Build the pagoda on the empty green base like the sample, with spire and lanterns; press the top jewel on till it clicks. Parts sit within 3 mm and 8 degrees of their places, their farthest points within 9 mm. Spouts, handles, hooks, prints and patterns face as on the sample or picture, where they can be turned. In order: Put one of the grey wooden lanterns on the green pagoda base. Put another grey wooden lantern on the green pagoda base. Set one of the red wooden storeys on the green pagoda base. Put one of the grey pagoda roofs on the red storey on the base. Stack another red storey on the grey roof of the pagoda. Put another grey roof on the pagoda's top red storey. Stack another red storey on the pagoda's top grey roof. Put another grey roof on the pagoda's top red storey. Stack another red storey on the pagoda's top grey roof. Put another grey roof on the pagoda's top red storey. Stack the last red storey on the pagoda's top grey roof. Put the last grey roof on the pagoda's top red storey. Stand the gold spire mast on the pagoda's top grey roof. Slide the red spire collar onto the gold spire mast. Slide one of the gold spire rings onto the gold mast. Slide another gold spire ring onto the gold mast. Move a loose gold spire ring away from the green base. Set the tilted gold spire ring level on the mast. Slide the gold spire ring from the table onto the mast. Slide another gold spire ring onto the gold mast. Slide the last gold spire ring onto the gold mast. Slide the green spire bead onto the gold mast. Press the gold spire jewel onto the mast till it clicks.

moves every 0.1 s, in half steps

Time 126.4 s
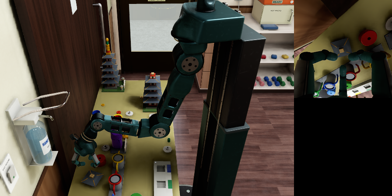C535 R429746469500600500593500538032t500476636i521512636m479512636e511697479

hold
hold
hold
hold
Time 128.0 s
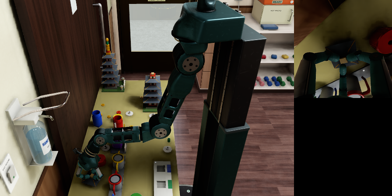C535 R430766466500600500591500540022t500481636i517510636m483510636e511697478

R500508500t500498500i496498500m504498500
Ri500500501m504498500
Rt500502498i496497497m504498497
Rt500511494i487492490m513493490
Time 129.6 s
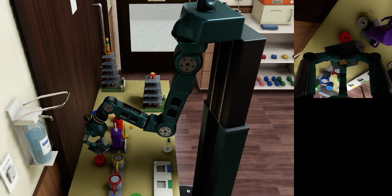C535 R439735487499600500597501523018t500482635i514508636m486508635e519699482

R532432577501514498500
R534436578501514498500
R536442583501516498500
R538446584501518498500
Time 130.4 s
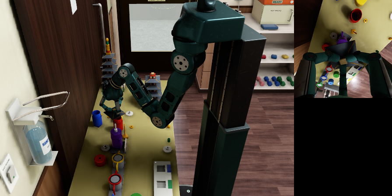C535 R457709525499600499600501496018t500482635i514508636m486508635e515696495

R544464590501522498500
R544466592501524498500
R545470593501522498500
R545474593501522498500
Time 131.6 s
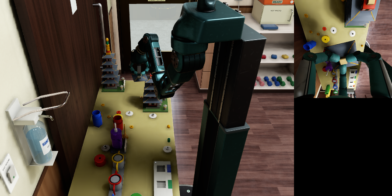C535 R488694586500600499585500447018t500482635i514508636m486508635e519682530

R550486592503520499500i478489480m521489481
R549492594502520501500i478489480m521489481
R549498594500520500500i478489480m521489481
R550504592500520500500i478489480m521489481
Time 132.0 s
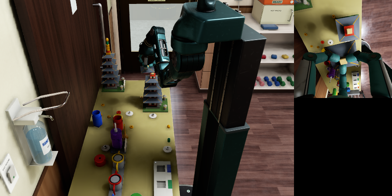C535 R499693607500600499576499435018t500482635i514508636m486508635e523673541

R544516579503518499500i478489480m521489481
R534528562503514499500i478489480m521489482
R520534538503508499500i478489480m521489482
R508530518502504501500i478489480m521489482
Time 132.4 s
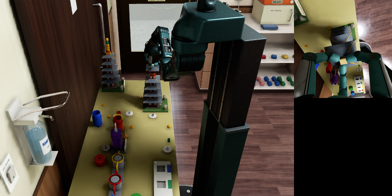C535 R506699618500600499570499429018t500482635i514508636m486508636e527668547

R502518505i478489480m521489481
R500506500i478489480m521489481
Ri478489480m521489481
Rt500517488i477489480m521489481
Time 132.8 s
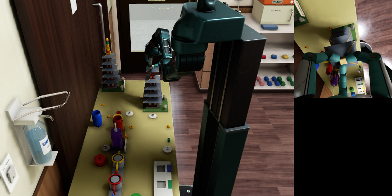C535 R506700619500600499570500428017t500482635i514508636m486508636e527668546

R498500499i477489480m521490481
R498506499501498498500i477489480m521490481
R499510497500496496500i477489480m521490482
R499514497i477489480m521490482
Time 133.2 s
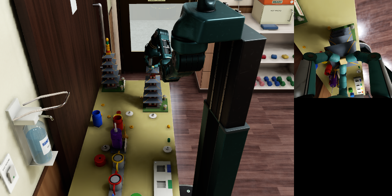C535 R506702619502600499571498429017t500482635i514508636m486508636e527669546

R499516497i477489480m521490482
R501516498500498500500i477489479m521490481
R500514500i477489479m521490481
R500514500i477489479m521490481
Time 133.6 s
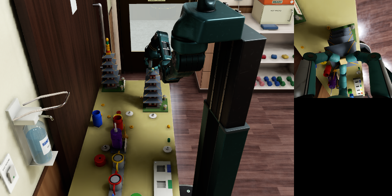C535 R506705619502600500572498430017t500482635i514508636m486508636e527669545

R500518500i477490480m521490482
R500518500i477490480m521490482
R498516499i477490480m521490482
Ri477490480m521490482
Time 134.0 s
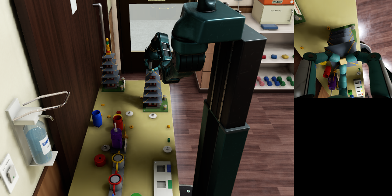C535 R506707619502600500572499430018t500482635i514508636m486508635e527670545

R501512498i477490480m521490482
Ri477490480m521490482
Ri477490480m521490482
Rt500513492i482492486m517492488
R498506499t500505497i493497496m506497496
R498500499t500499500i500500501m500500501
R500498500t500498500i501501500m499501500
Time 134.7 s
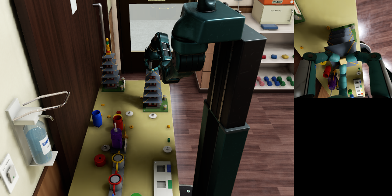C535 R506707619502600499572498430018t500481635i515508636m486508636e527670545

R500496500t500498500i502501500m498501500
R499486497t500498500i503501500m497501500
R498472495500498500500t500495500i506503500m495503500
R489462483498494499500t500496500
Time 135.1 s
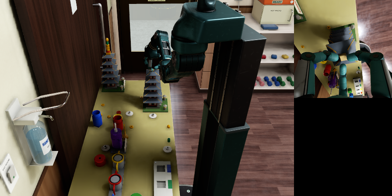C535 R505703618502600499572498431027t500477636i518511636m482510636e526669545

R479460466498490499500t500504501i497498500m502499500
R468472445499488497500t500504500i496498499m503498499
R458488426497486497500t500509496i488493493m511494494
R454508415496484499500t500503500i498499500m502499500
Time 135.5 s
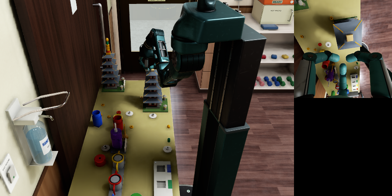C535 R498698605504600499579496438015t500483634i513507633m487508633e523673541

R452526413496484499500t500504498i495497497m505497497
R455538412498488499500t500509496i490494493m510494493
R456542414498488499500t500499501i501500501m499500501
R456542414498488499500t500503499i495497498m505497498
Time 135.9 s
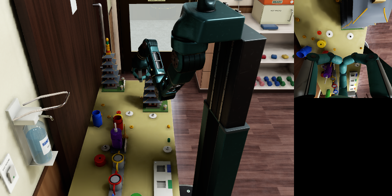C535 R488706586505600498584495447006t500487633i509505632m491505632e520684528

R456542414498488499500t500495504i506504505m494503505
R458544415498488499500i505503504m495503504
R457546417498490499500
R457546417498490499500
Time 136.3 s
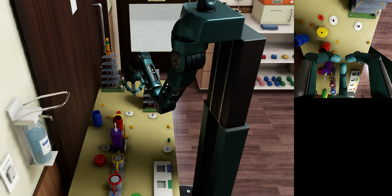C535 R479716567506600498588494454015t500484636i514508636m486508636e518691514

R456546414498488499500t500499501
R457546417499488502500
R459548418499488502500
R463548423498490499500
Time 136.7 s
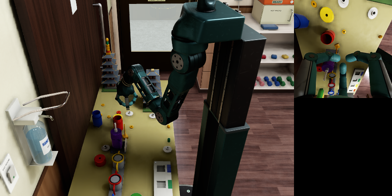C535 R470726549506600498592494462017t500483637i514508636m486508636e520696500

R467544436498490499500
R476538456500492500500
R486528475500494500500
R495514490
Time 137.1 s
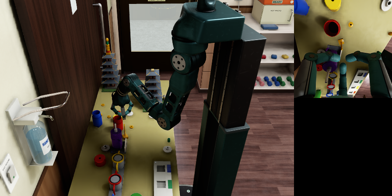C535 R465733541507600498594493467017t500483637i514508636m486508636e522698494

hold
hold
R500500500
R500502500
R501512498499500502500
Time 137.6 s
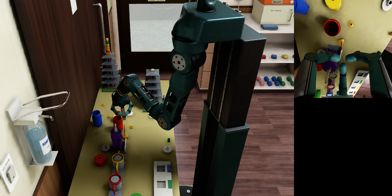C535 R465733541507600498594493467017t500483637i514508636m486508636e522698494

R501526498499498502500
R501546498
R500560500
R500564500
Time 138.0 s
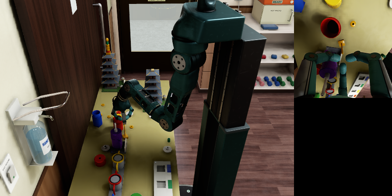C535 R465742541506600498594494468017t500483637i514508636m486508636e525699492

R500562500
R500554500
R500546500
R500536500
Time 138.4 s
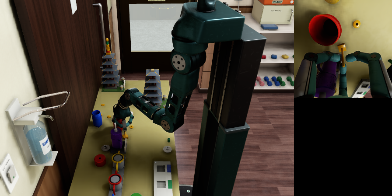C535 R465754541506600497594493468017t500483637i514508636m486508636e526699490

R500528500t500503500i498499500m502499500
R500522500t500505500i496498500m504498500
R500516500t500505500
Rt500505500i496498500m504498500
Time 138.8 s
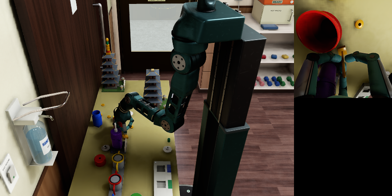C535 R465760541506600498594494468010t500487637i511507636m488507636e526699490

Rt500505500i496498500m504498500
Rt500505500i496498500m504498500
Rt500505500i496497500m504498500
Rt500502498i496498497m504498497
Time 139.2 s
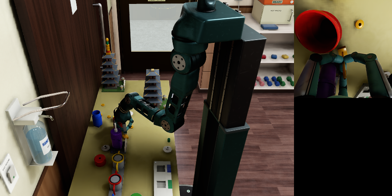C535 R465760541506600498594494468003t500492638i509505637m491505637e526699490

Rt500507493i489494490m511494490
Rt500512488i484491483m516491483
R500498500i483490484m517490484
R500486500
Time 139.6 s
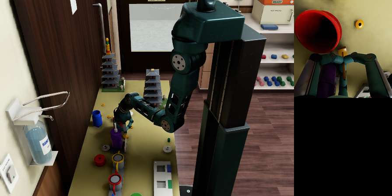C535 R465760541506600498594494468001t500493636i508505636m492505636e526699490

R500472500
R504456501
R506444507
R512428518
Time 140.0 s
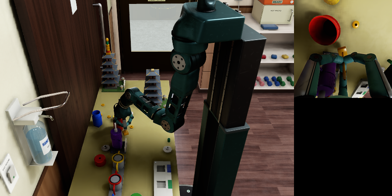C535 R466751541506600498594494468001t500493636i508505636m492505636e526699491

R520416531499502502500
R529416548
R537422559500504500500
R540426567500506500500
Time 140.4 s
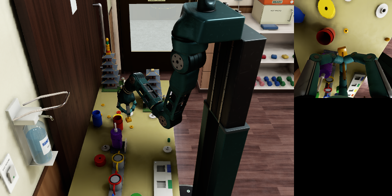C535 R472733551504600498594495466001t500493636i508505636m492505636e524698497

R541428572500508500500
R538426573502510501500
R535424570502512501500
R535424570500512500500
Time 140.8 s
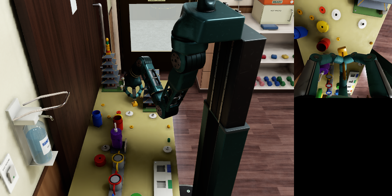C535 R480717566503600498591497459001t500493636i508505636m492505636e521693510

R534424571500512500500
R533426571500514500500
R533426571500514500500
R534426573502514501500
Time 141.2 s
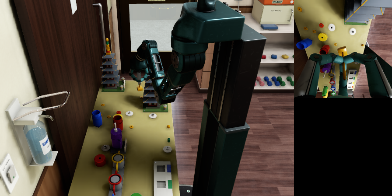C535 R488701582502600498587497450001t500493636i508505636m492505636e519685526

R536428574502516501500
R537434577502516501500
R539438582502518501500
R542450585502518501500
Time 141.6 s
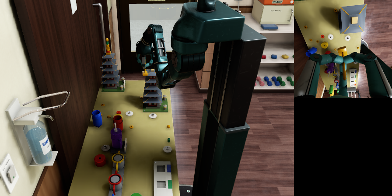C535 R496686598501600498580498440001t500493636i508505636m492505636e521672541

R543464588502520501500
R542492581502518501500
R538514567504516501500
R526528542504510500500
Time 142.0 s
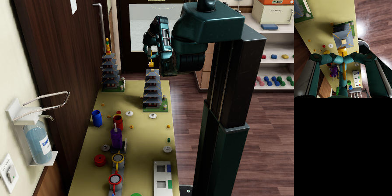C535 R504683614500600498572499431001t500493636i508505636m492505636e525663550

R511528521503506499500
R503520508502502501500
hold
hold
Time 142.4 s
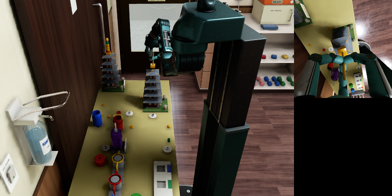C535 R506687619500600500570500428001t500493636i508505636m492505636e527663550

hold
R498506499499500497500
R496514499497498497500
R496516499
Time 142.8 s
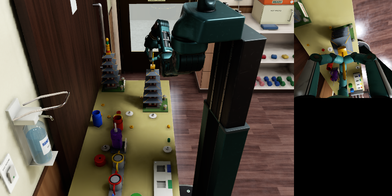C535 R506689619501600499570498429001t500493636i508505636m492505636e526663550

R498516499498498499500
R500516500498500499500
R500514500
R500514500
